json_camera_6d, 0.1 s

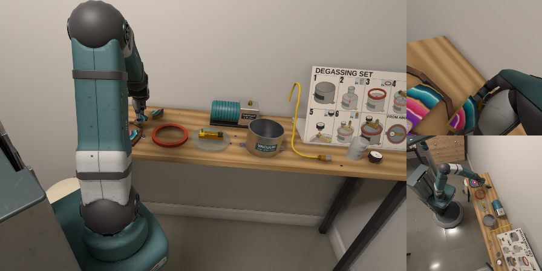R -249 -77 1019, -6 81 58, -5 -58 81, 38, tips 16 10 124, 15 82 125, 6 45 63. Camera 610, 6 -80 -59
{"arm": {"position": [-0.249, -0.077, 1.019], "rotation": [-0.996, -0.022, -0.081, -0.053, -0.580, 0.813], "gripper": 0.038, "thumb": [0.016, 0.010, 0.124], "index": [0.015, 0.082, 0.125], "middle": [0.006, 0.045, 0.063]}}

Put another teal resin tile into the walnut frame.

{"arm": {"position": [-0.275, -0.064, 1.006], "rotation": [-0.993, 0.011, -0.121, -0.105, -0.574, 0.812], "gripper": 0.023, "thumb": [0.016, 0.022, 0.123], "index": [0.016, 0.070, 0.124], "middle": [0.006, 0.045, 0.063]}}
